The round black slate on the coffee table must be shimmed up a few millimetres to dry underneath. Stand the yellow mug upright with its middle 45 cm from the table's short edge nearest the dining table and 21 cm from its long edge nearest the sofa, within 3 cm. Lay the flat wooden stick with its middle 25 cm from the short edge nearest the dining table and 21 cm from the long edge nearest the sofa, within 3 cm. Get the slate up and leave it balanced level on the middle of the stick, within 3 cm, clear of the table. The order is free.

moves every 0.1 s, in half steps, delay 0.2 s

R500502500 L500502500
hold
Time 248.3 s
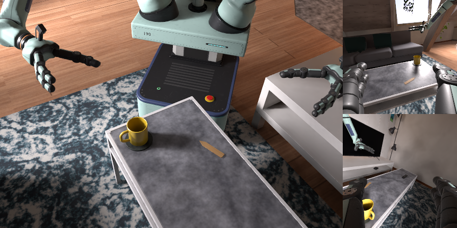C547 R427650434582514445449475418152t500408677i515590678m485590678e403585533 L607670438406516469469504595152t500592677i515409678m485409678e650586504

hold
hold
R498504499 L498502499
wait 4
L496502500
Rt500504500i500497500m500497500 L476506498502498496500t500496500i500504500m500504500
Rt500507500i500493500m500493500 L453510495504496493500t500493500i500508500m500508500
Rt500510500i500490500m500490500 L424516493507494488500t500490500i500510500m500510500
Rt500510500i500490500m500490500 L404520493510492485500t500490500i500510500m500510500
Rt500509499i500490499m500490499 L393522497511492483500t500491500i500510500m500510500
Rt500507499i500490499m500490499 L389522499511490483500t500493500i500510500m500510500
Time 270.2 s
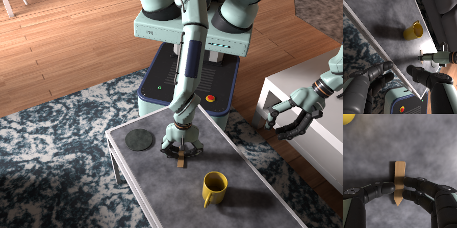C547 R511741423499600500400499510014t500479659i515516660m485516660e513622494 L587694417446584488416447508030t500527676i515475678m485475678e653598498

hold
R500508500501500498500t500502499i500499500m500499499 L476508503502502501500e518518512
Rt500501500i500499500m500500501 L451514507504504502500e519532503
Rt500499500i500501500m500501500 L424520511505506503500e518548492
L407522513504508505500e518562484
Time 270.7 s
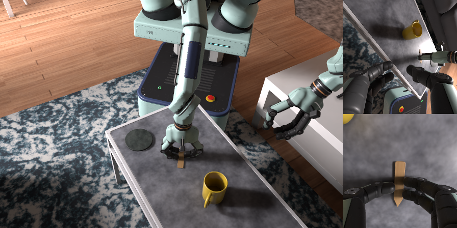C547 R511741423500600500400500510015t500479658i515516660m485516660e513622493 L583695418446583489416446509030t500527676i515474678m485475678e653601496

Rt500498500i500502500m500502500 L396524516504508505500e513568480
R499502502t500499500i500501500m500500501 L393526517504508505500e498554474
R497482501t500496500i500504500m500504500 L391526516504508505500e485536469
R495458502t500498500i500502500m500502500 L391526516504510505500
R476442507498502492500t500496500i500506500m500506500 L392526519506510506500
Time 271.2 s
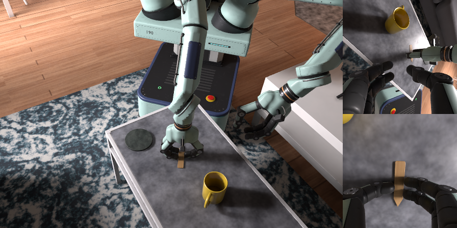C547 R511740423500600500400500510019t500477658i515518660m485518660e513621494 L557700422442581497419443512030t500527676i515474678m485475678e649614485

R450444516499504481500t500494500i500508500m500508500e473408517 L393526517507508504500
R419458527497506471500t500491500i500511500m500511500e442408507 L394524515505508503500
R401470535495506463500t500490502i500512500m500512500e403408502 L396524516504508505500
R391478541494506460500t500489508i500512506m500512506e368416499 L397526517504508505500
R390478540495506459500t500491511i500510509m500510509e367432506 L397524517504508505500
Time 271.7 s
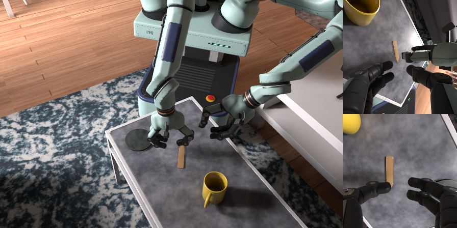C547 R497726428518598496403519513041t500467659i515530660m485530660e497602494 L529706428439579506423439516030t500527676i515474678m485475678e635621471

R392480539495508459500t500491514i500511514m500511514e382454509 L398524515504508505500
R398480538494508460500t500491511i500510513m500510513e379466514 L403526516506508506500
R401478540493506462500t500494506e369474520 L412532516503506506500
R405472542493506462500 L424544518502506505500
R420482539493506462500t500499501 L439558517502504505500
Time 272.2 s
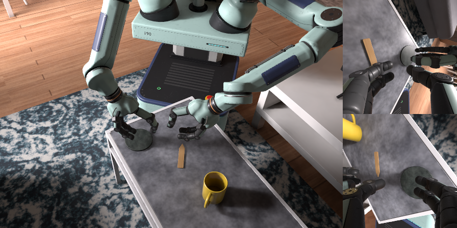C547 R468721439552585487417553517073t500452676i515548677m485548677e460593495 L501713432437576515426435519030t500527676i515474678m485475678e619630462

R430518528493508462500t500501500 L441574516
R458542518496506466500t500501500 L452572513501502503500
R490546506498504478500t500500499 L467556510
R507538499499502488500t500499500 L480536503
R507520499 L490516501500500500500
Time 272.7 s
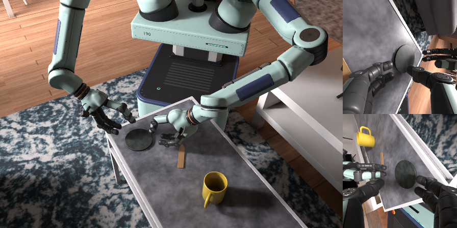C547 R456724445573566480437575517074t500451676i515548678m485548678e432604498 L488729436435574518428433520030t500527676i515474678m485475678e608644457

hold
hold
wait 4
L502500501
hold
hold
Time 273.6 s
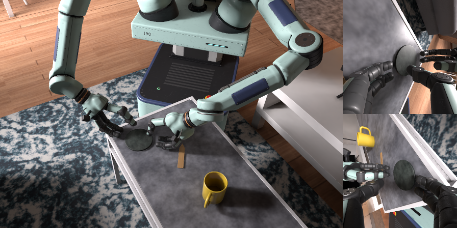C547 R457726445574564479438577517075t500450677i515548678m485548678e432607497 L487731437435574518429433520030t500527676i515474678m485475678e607645457

hold
R502510496 L493510501
R505518496 L486518501
R507520495 L483520502
R511514497 L485514503
R516510495m500501500 L485508503
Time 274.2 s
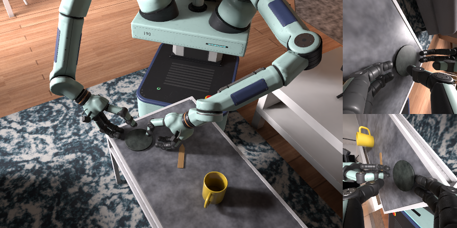C547 R457728444574564480438577517075t500450677i515548678m485548678e432609496 L485733437435574518429433520030t500527676i515474678m485475678e605647457

R518508496i500501500 L481508506
R518508496i500502500 L481508506
R517506498i500503500m500503500 L484508505
Rm500503500 Lm500498500
Ri500503500
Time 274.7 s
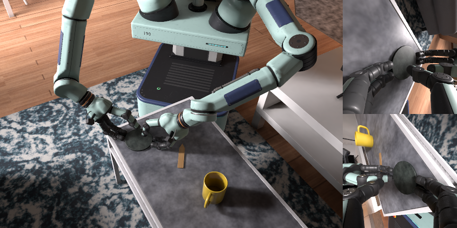C547 R460729443573565479437576518074t500450677i515546678m485547678e434608495 L482733438436575518428434520030t500527676i515475678m485475678e601646456

R510504499i500502501m500502501 L492504502
R508498498 L492498502
R507492499 L494490503i500500501
R507486499 L494484503
R505478498i500498500m500497500 L495478502i500503500m500502500
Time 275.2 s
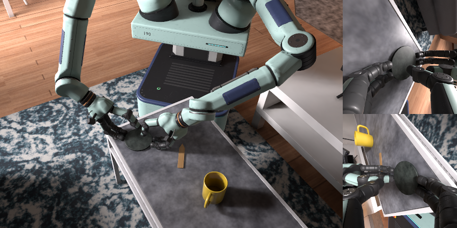C547 R461728443573565480437576518078t500450677i515551678m485551678e435607496 L481732438436575518428434520032t500527676i515472678m485473678e601645456

R505476498i500497500 L495476502i500504499
R504486500i500496500m500495500 L495484504i500505499m500504499
R504496500i500495499 Li500506498
Rm500494500 L495500502i500507498m500505499
Ri500494499m500493500 Lm500505499
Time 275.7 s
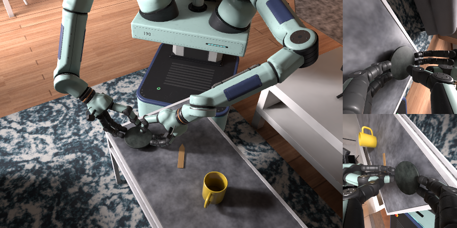C547 R461723443573565480437576518079t500450677i515552679m485552678e435604497 L481728438436575518428434520033t500527676i515471679m485472679e602642456

Li500507499m500505499
Ri500494500m500493500 Lm500505499
R520502493499498497500 L507500499i500507498m500505499
R536502483499496497500i500494500m500493500e525500491 L524498493502496501500i500507498m500505499
R556500476499494497500 L544498485501494503500i500507498m500505499
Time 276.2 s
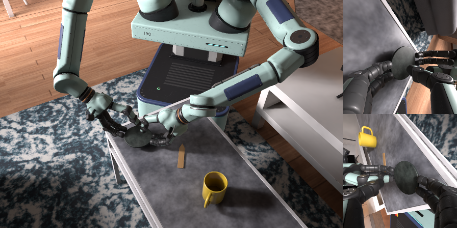C547 R461723443573565480437576518077t500450677i515549678m485550678e435604497 L481728438436575518428434520031t500527676i515473679m485473678e602642456

R569500469499492497500m500493499 L556498480501492503500m500505499
R580500466499490497500m500493499 L564498478501492503500i500507499
R584498463499490497500i500495500 L568498475501492503500
R586498463499490497500m500493500 L571500475501492503500
R586498463498492495500 L571500475502492501500
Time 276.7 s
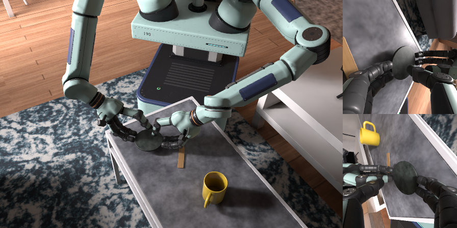C547 R475723436574566485436575514075t500450677i515548678m485549678e446606492 L496727432435575513427434515030t500527676i515474678m485474678e616641460

R585500464498492495500 L571498475502492501500i500507498
R585500464499492497500 L568498475501492503500
R579500468499492497500e551516486 L560500478499492502500
R567500473499492497500e541518488 L550502484499492502500
R548510483e525518491 L531510489
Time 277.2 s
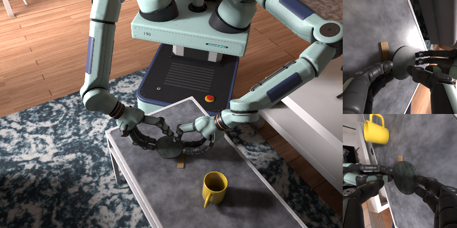C547 R494723427575566491435575509075t500450677i515548678m485548678e458610488 L516727425434575508426434509030t500527676i515474678m485475678e630641466

R532522488498498495500e513522493 L515522494
R519526494 L501526498m500503499
R513522498m500493500 L496522500
R512518499i500496501 L492516502
R510514499 L492514502
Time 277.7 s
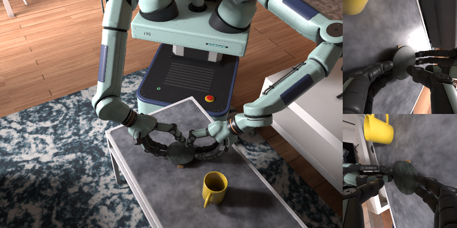C547 R502726424575565493435576506075t500450677i515548678m485548678e461616486 L523730422434575506425434508030t500527676i515474678m485475678e633644468

R509508500 L492510502501500503500
R511506501
Ri500497500
Ri500498500m500495500 Li500505499m500501500
Rm500496500
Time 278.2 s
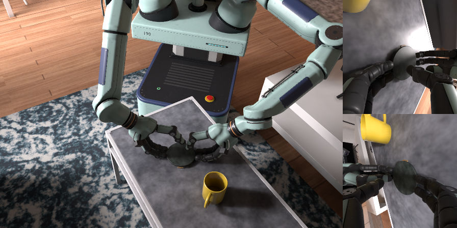C547 R501728424575565492435576506073t500450677i515546678m485546678e461617486 L523732422434575506425434507029t500527676i515476677m485476677e633645468

R510504499i500499500 Li500504499m500500501
R507504499 L495504504
R502504501i500500499m500497500 L501504503i500504500m500500501
R496504503 L506502501m500499500
R490504501i500501500m500498500 L509500500i500502500
R483502502i500502500m500499500 L514500499i500501500
R477494501m500503500 L522496498i500497500m500499500
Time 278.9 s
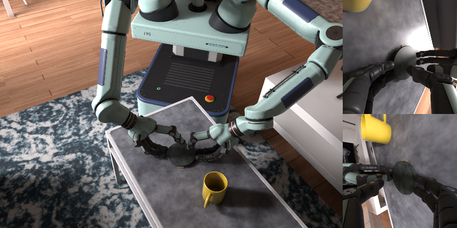C547 R501728424576564492436577506072t500450677i515546678m485544678e460618486 L525732422434574506426433507028t500527676i515479677m485475678e634646469

R471484503 L529484497i500496501
R467470503m500503500 L535470498
R458454502m500502500 L540454497
R451438506t500498500i500503500m500503500 L546438495t500503500i500496500m500497500
R445426504t500495500i500506500m500506500 L551424494t500506500i500493500m500494500
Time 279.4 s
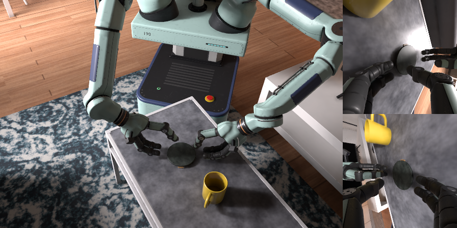C547 R493722425576564492436577506074t500450677i515548678m485547678e455613488 L533726421433574506426433507030t500527676i515475678m485475678e640642473

R444422504t500491500i500509500m500509500 L555422496t500509500i500490500m500491500e536456531
R445426504t500489500i500511500m500511500 L553426495t500511500i500489500m500489500e535466532
R454434505t500489500i500511500m500512500 L546436495t500511500i500489500m500488500e527476526
R464450503t500491500i500509500m500510500 L533450497t500511500i500489500m500488500e521488520
R477470501i500506500m500506500 L522470498t500511500i500488500m500488500e515498515
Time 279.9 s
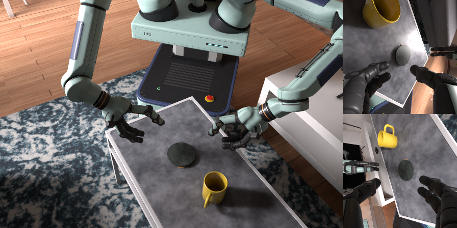C547 R479702426576564492436577506099t500438677i515560678m485560678e449600494 L546706420433574506426433507055t500540676i515462678m485462678e649632481

R488488501 L510488499t500511500i500488500m500488500e506504506
Lt500512500i500488500m500489500
Lt500512500i500488500m500489500
Lt500512500i500488500m500489500
Lt500510500i500490500m500490500
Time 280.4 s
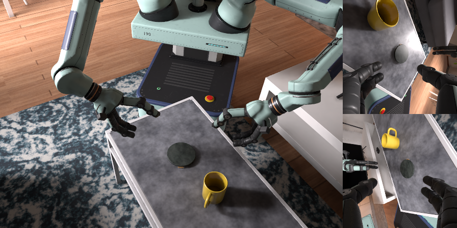C547 R476698426576564492436577506109t500433677i515565678m485565678e447597495 L549702420433574506426433507090t500557677i515444679m485445678e651633482

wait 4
Lm500499500
hold
R500502500
hold
hold
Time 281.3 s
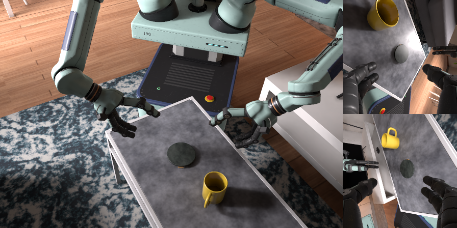C547 R476698426576564492436577506109t500433677i515565678m485565678e447597495 L549702420433574506426433507110t500567677i515435679m485435678e651633482

hold
R500504500
hold
hold
hold
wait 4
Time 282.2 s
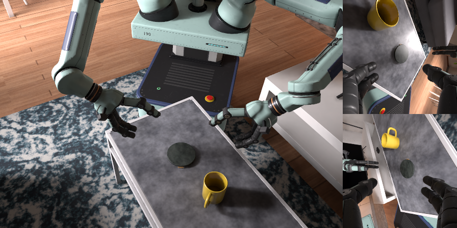C547 R476698426576564492436577506109t500433677i515565678m485565678e447598495 L549702420433574506426433507110t500567677i515435679m485435678e651633482

hold
hold
hold
hold
hold
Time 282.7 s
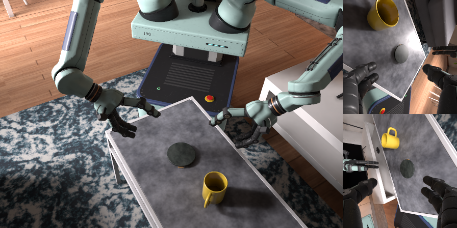C547 R476698426576564492436577506109t500433677i515565678m485565678e447598495 L549702420433574506426433507110t500567677i515435679m485435678e651633482

done
